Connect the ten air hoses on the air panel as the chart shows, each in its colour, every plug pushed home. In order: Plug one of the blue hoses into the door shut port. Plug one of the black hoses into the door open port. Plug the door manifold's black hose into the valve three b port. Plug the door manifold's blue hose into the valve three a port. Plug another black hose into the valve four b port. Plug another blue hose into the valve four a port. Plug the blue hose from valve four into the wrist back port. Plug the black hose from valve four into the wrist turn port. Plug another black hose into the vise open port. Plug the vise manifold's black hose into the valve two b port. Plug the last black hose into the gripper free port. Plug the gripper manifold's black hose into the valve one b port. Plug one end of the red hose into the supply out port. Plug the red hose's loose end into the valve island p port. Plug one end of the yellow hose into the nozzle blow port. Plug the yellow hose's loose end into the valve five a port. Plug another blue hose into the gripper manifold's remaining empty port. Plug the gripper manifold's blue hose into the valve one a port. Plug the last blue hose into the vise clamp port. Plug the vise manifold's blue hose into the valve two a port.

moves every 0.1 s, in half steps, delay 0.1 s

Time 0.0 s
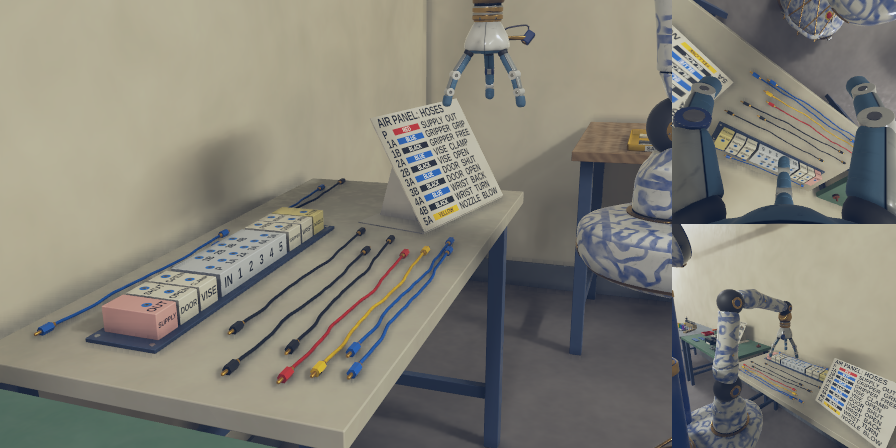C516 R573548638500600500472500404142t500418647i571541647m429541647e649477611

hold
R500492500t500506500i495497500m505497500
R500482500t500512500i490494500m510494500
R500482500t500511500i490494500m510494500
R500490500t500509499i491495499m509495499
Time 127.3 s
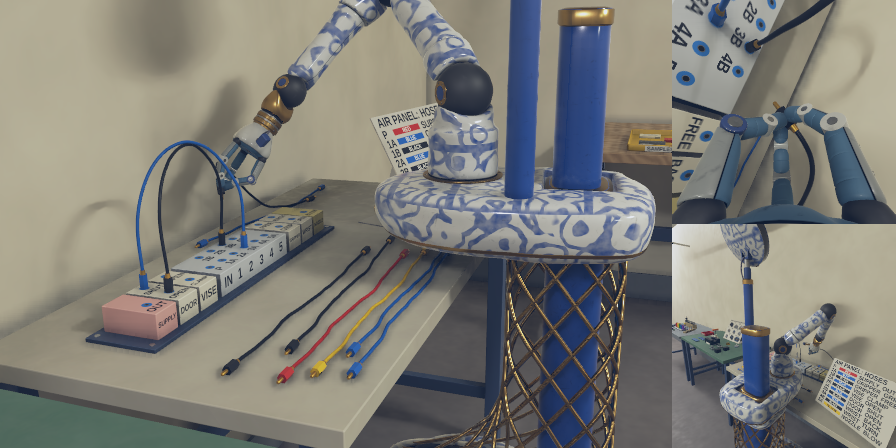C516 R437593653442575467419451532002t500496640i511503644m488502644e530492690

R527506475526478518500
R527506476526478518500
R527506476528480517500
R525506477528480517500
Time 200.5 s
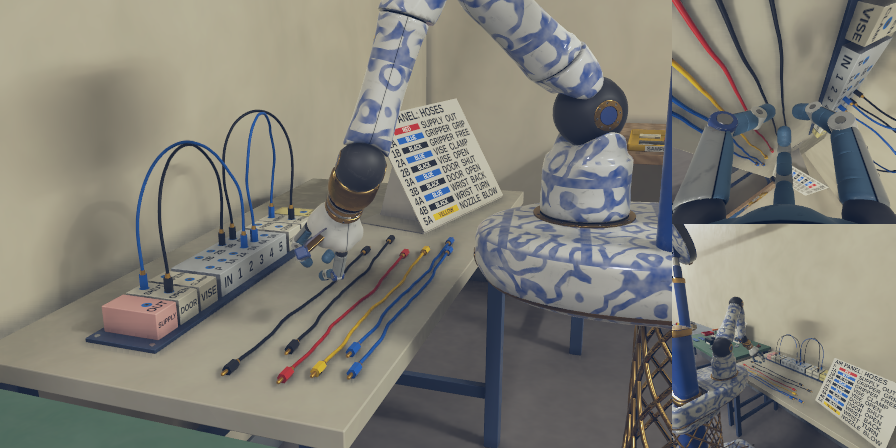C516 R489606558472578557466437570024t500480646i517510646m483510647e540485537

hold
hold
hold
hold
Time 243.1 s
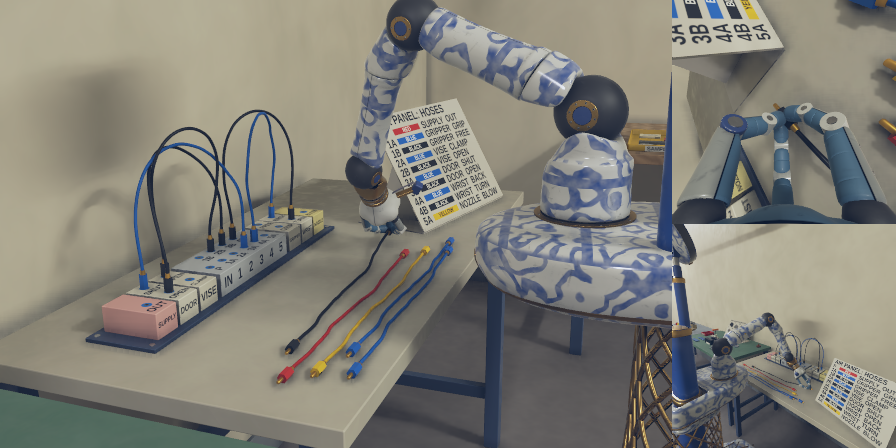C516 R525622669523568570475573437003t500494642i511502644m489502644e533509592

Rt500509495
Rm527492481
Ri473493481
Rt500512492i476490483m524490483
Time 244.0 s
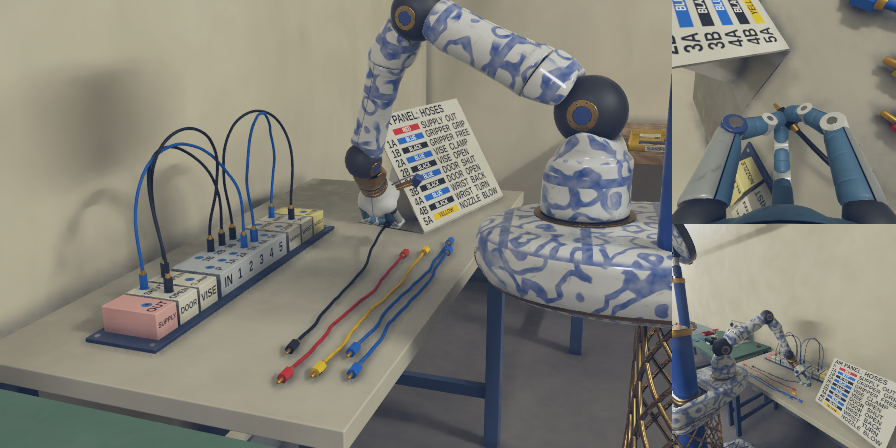C516 R525618668523568569472573437002t500495642i511502644m489502644e535506592

R488472496497510525500
R483466496497514531500
R481470496496514534500
R481470496494514534500
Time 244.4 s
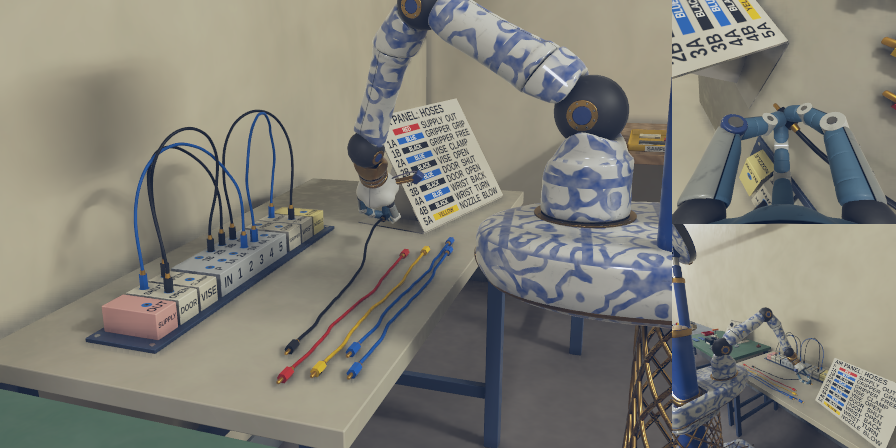C516 R522614668516572567458566438002t500495642i511502644m489502644e538500591

R483470496493516533500
R481470495493516533500
R481470495493516533500
R481472496491516533500
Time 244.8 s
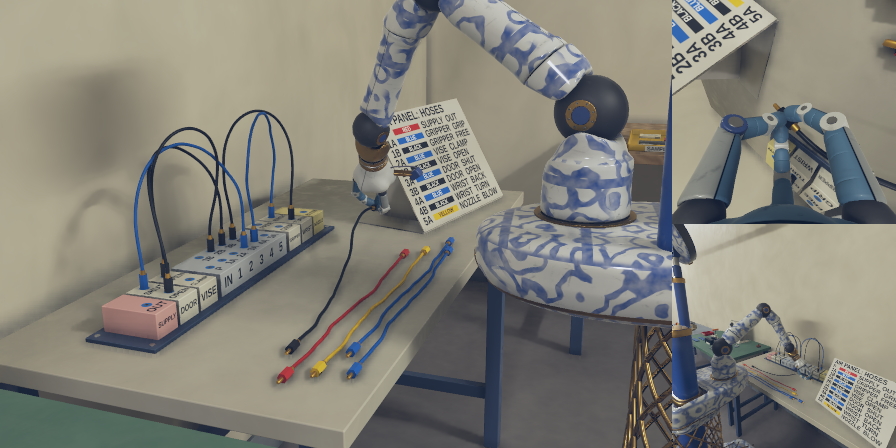C516 R518608667504578563436550442002t500495641i511502644m489502644e543493590

R481474496491516531500
R479478495489516532500
R474484493489516532500
R471490492489518532500
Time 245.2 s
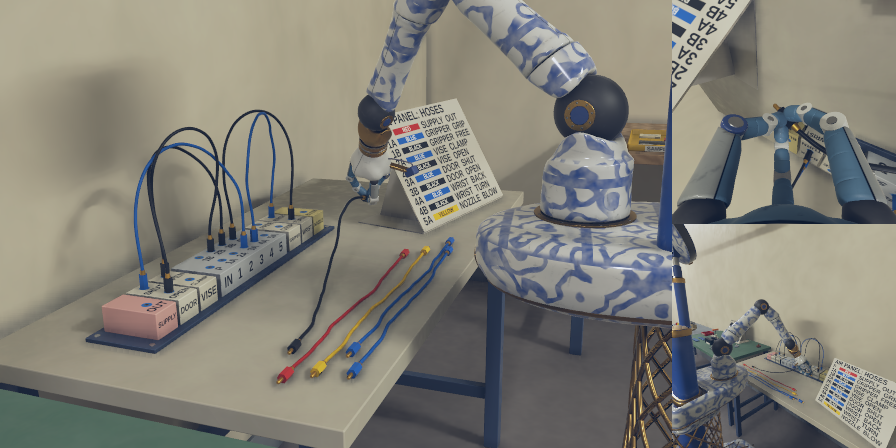C516 R513602666492581558419529449002t500495641i511502644m489502644e548488590

R469496493488518530500
R469498493486516531500
R469500493486516531500
R469500493486516529500
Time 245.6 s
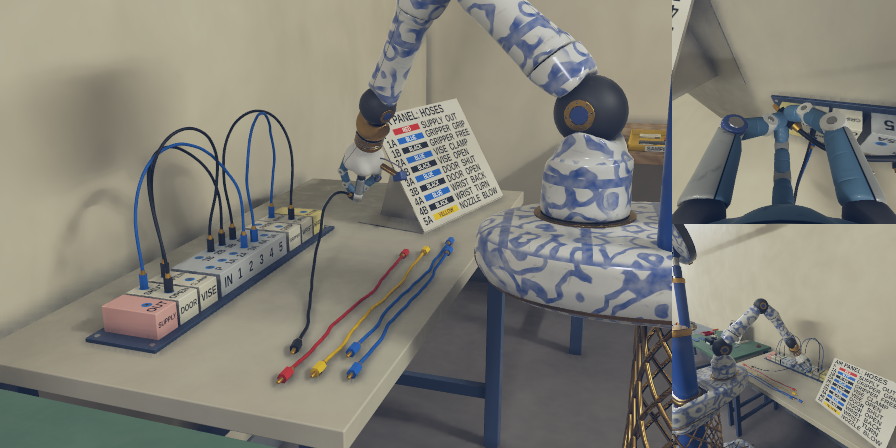C516 R506601664480583552409504459002t500496641i512502644m490502644e549487589

R467498491486516529500e482508486
R467498493486516529500e476510482
R467500491483516528500e484510493
R470500494483518528500e496508506
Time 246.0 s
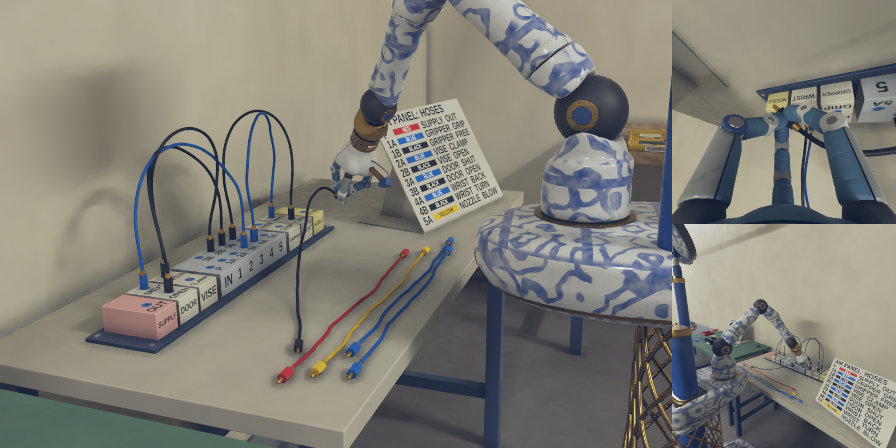C516 R498601662468582547406480471002t500496641i512502644m490502644e546488587

R467500493483516528500e502506510
R467498491481516529500e503506514
R467500493481516529500e504506516
R469502493480516527500e505508519
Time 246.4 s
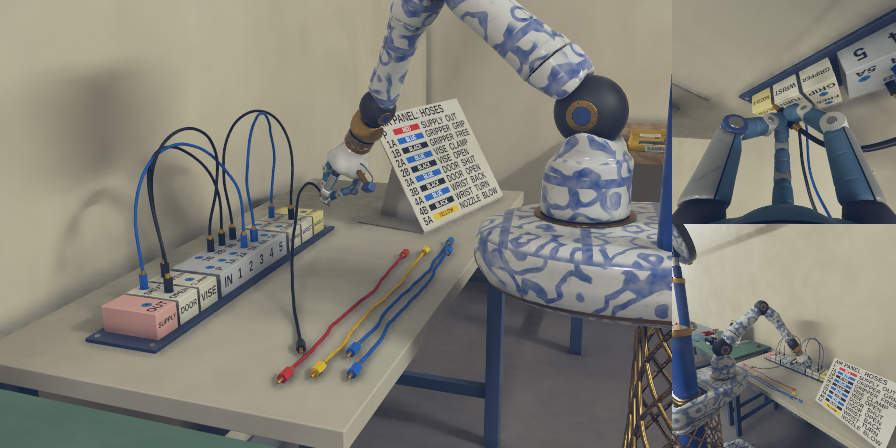C516 R491601660456580541411457488002t500496641i512501644m490502644e545490588

R469502493479516528500e505510519
R467502491478514526500
R467502493478514526500
R467502493480514525500
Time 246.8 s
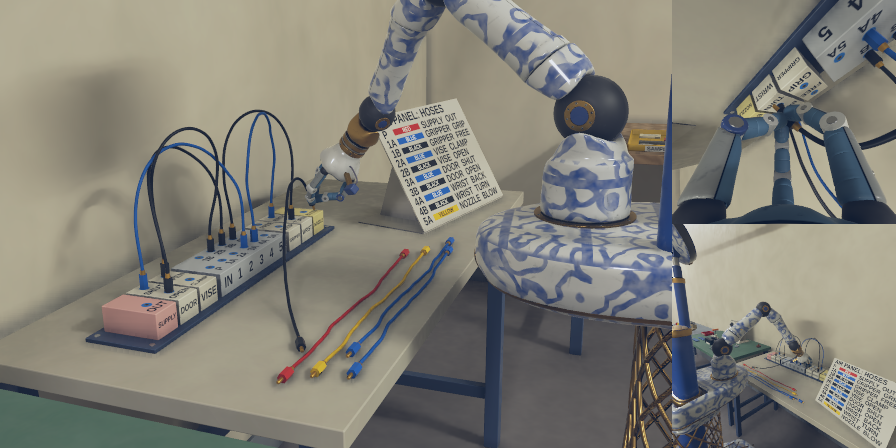C516 R483602658445576534421440506002t500496641i512501644m490503644e546492593

R464504497481512522500
R456506504483508517500
R450510511488506513500
R443514518492504507500
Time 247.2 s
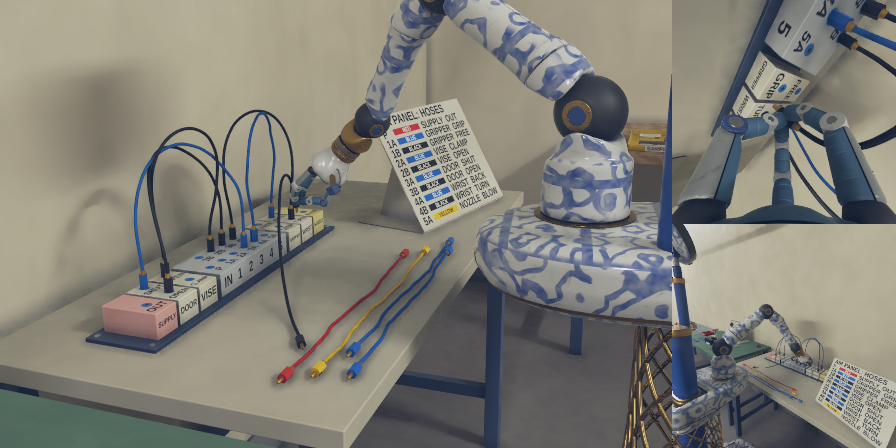C516 R475602657436571529432430523002t500496641i512501644m490503644e547496598

R438516522
R443516524
R448514522501500502500
R460510518
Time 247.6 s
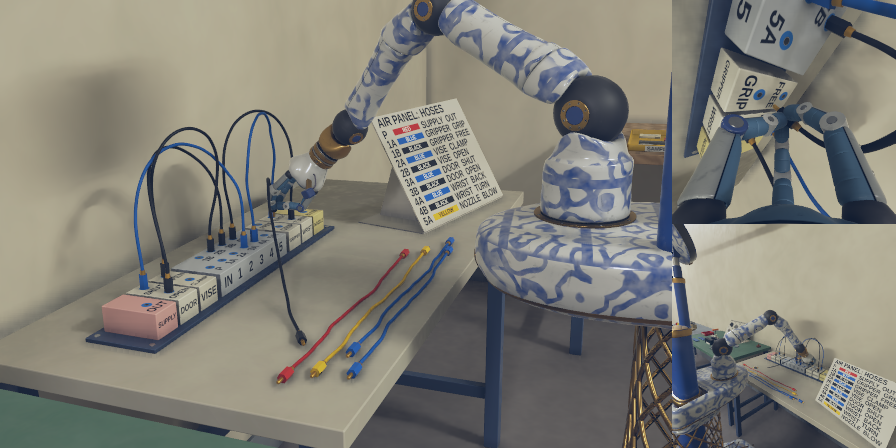C516 R462606662434570528435429526002t500496641i512501644m490503644e544505604

R470506512
R483502506
R493500505
hold
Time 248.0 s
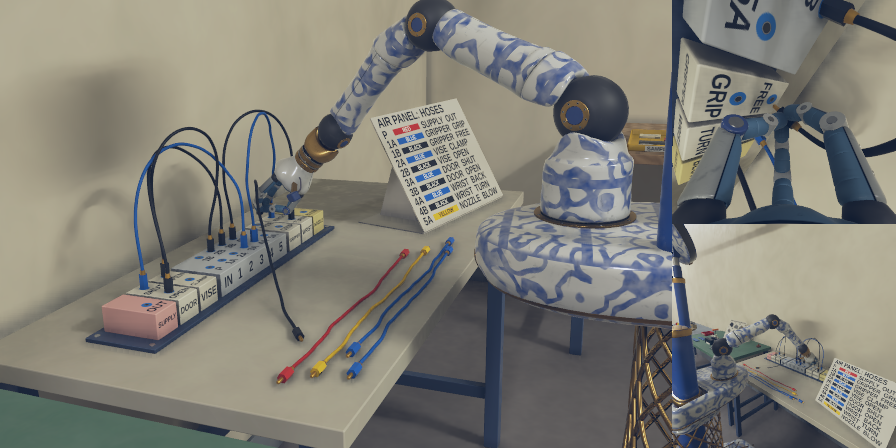C516 R455608665434570528436428526002t500496641i512501644m490503644e542511605

hold
hold
hold
R496504501493500503500
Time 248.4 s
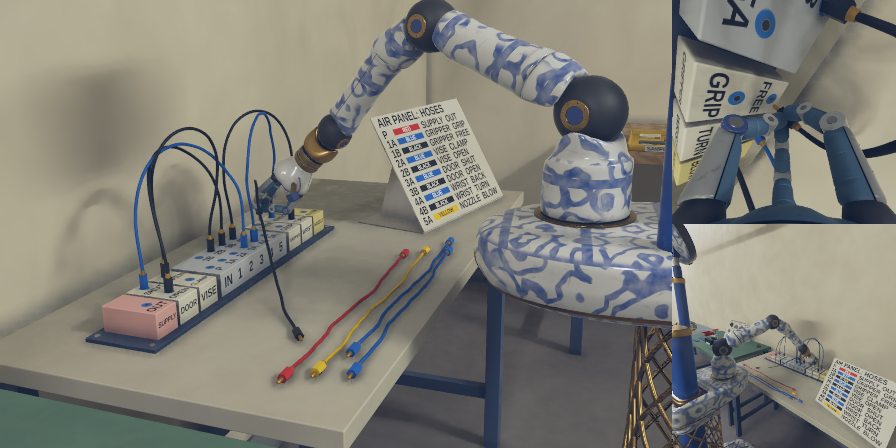C516 R455608665434569528436428526002t500496641i512501644m490503644e542511605

R493510503486500503500
R496510501490500502500
R500506500
R500504500498500501500
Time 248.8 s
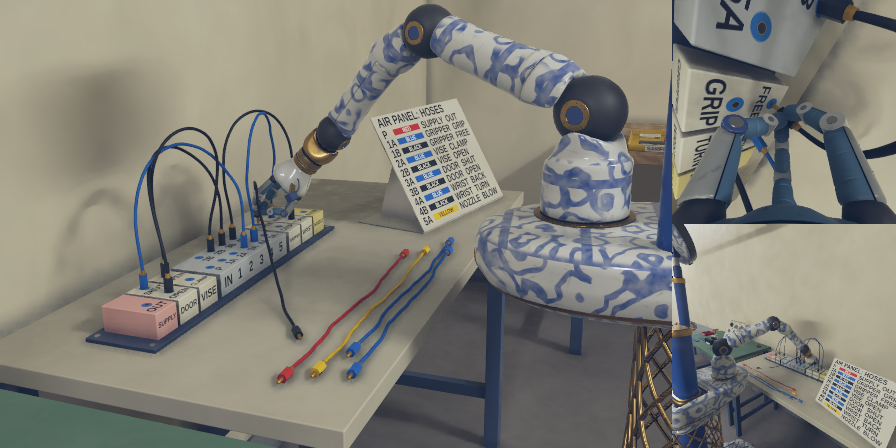C516 R454609665433570523437429531002t500496641i512501644m490503644e541514606

R500504500
R500504500
R502504499
R500506500
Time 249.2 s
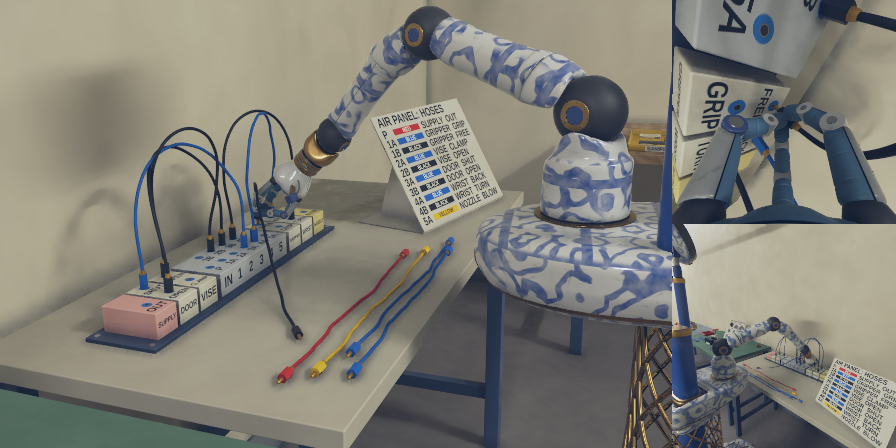C516 R454610665432570523437429531002t500496641i512501644m490503644e541515607

R501506502
R501506502
hold
hold
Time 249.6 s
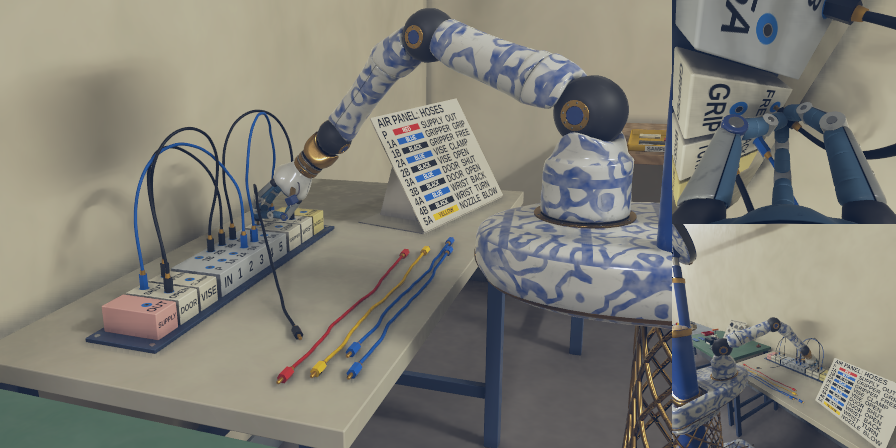C516 R454611665432570523437429531002t500496641i512501644m490503644e541516607

hold
R503504501499500498500t500513491i470489477m528487477
R503508501498500494500t500514490i469488475m530486475
R502510499497500493500
R504510499497500493500t500514490
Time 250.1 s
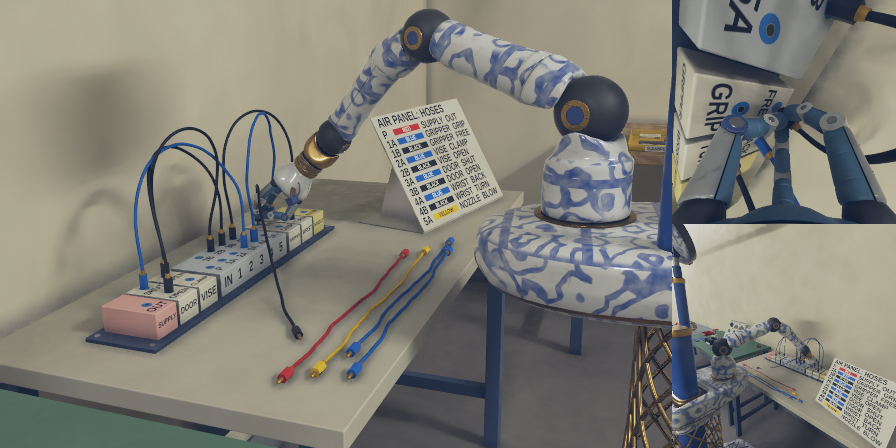C516 R454612666433571523436430532001t500497640i512501644m490503644e540516606

R504510499496500491500
R504514499496500491500
R502516499496500491500t500511492i469487474
R502518499496500489500m530484474
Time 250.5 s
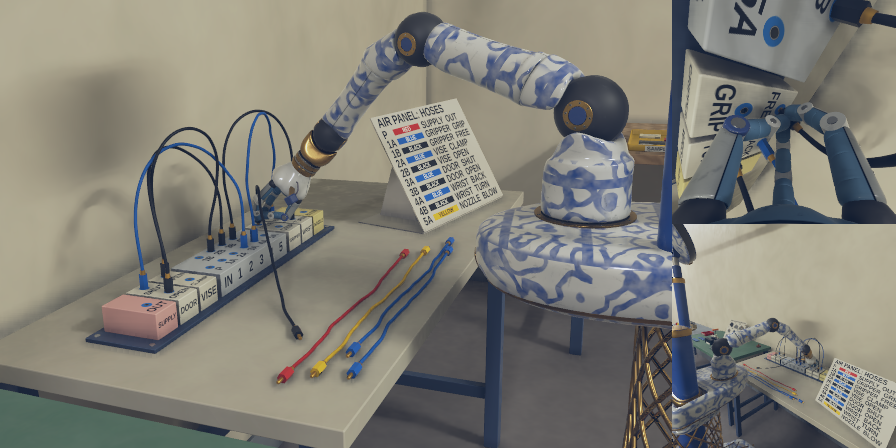C516 R454613665437575521433434533000t500499639i512502645m490504645e537518603

R502520499
R504522499
R504518499
hold
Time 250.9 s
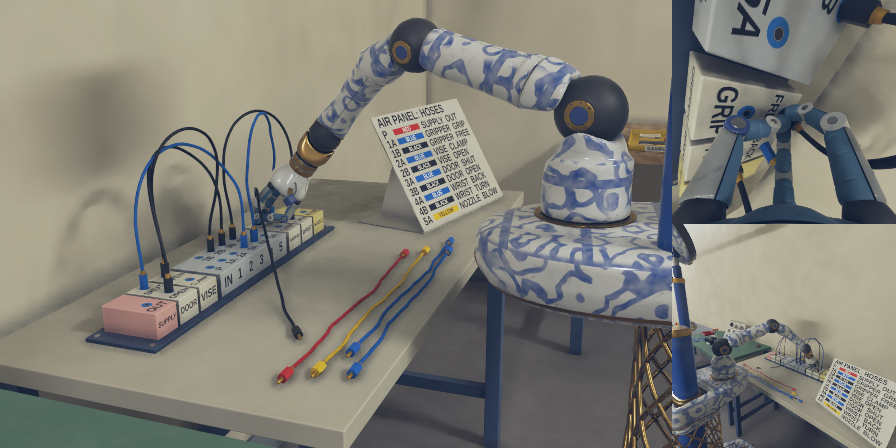C516 R454614666439577520430437534000t500500638i512503645m490505645e535520602

R504516499
hold
hold
R504508499t500507495i471487477m527485477
R504500499t500497501i483494489m515492489
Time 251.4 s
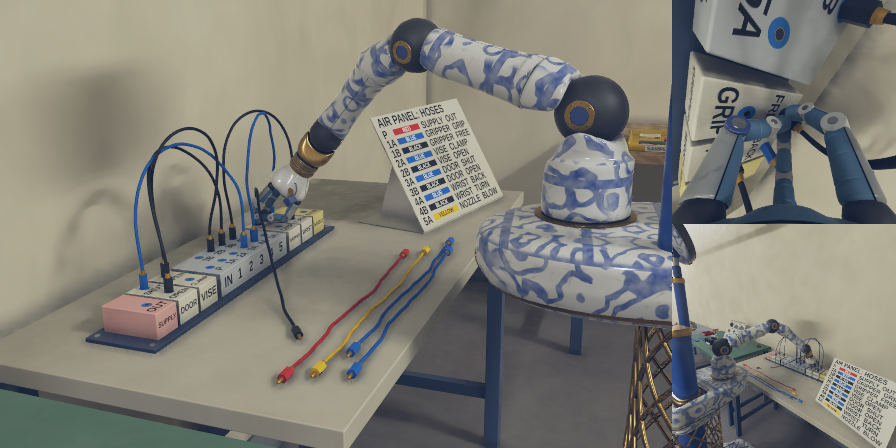C516 R454614666439577520431437534000t500500638i512503645m490506645e535520602

R506492498t500485507i499503499m499501499
R509482496t500481508i505507502m493505502
R517472494i506508501m492506502
R524472489i506507502m493504502
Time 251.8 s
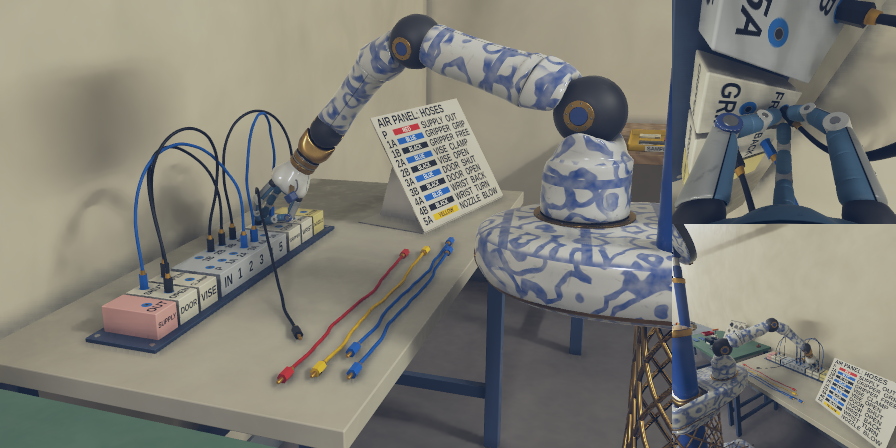C516 R455613665440578520430438534010t500488644i513505645m489506645e535518601

R538478483t500497501i502503501m497501501
R553478477i500500501
R568478470i499499500
R572480464m501500500e553434505
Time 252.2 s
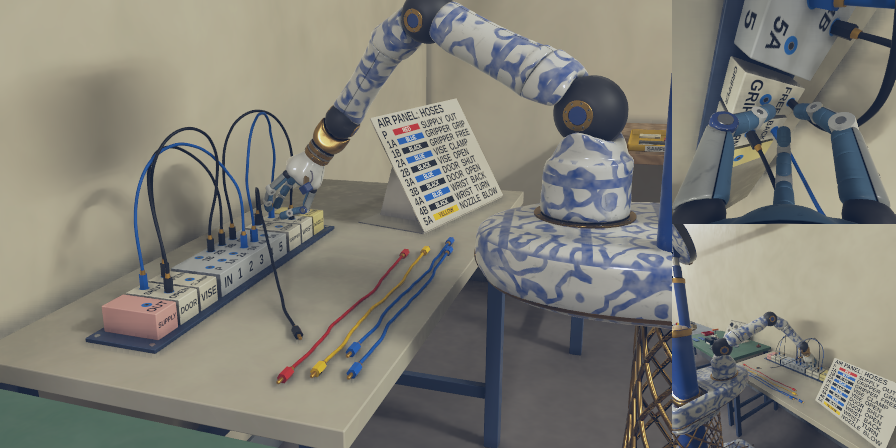C516 R465607661440578520430437534025t500480647i518511647m482510647e540507600

R562472455503502497500e550432491
R548458447509506495500
R525444437515506490500
R509434430518504486500
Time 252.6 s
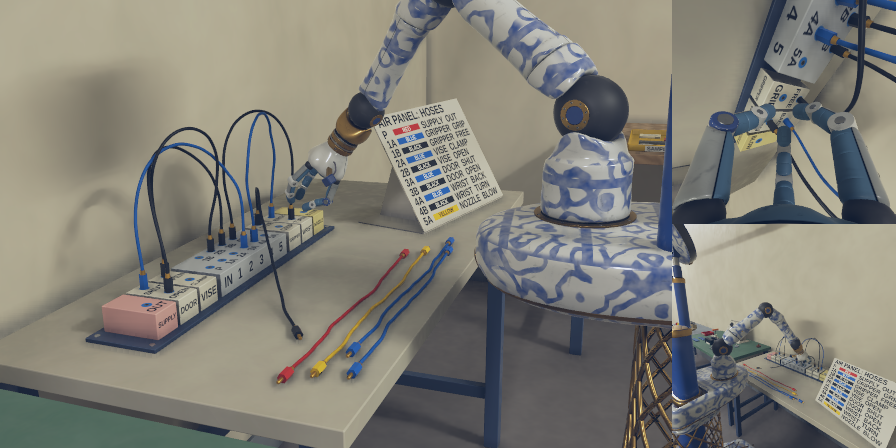C516 R477599651443578526429437533024t500480647i517510647m483510647e551492598

R502428426522502485500
R500428423527502485500
R497438415527502485500
R495450410524502484500
